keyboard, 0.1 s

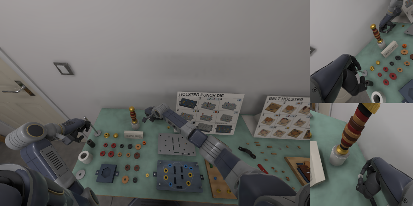R -37 704 475, 0 100 0, -57 0 82, 3, tips 18 33 107, 19 59 108, 6 44 65, -10 43 57, -22 42 52. L -350 539 269, 1 100 0, -24 0 -97, 11, tips 17 -29 106, 17 -65 108, 6 -44 74, -10 -40 66, -22 -39 59. Base. Head 3 48. Camera 768, 0 74 67, 100 0 0

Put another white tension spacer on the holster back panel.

R> x3
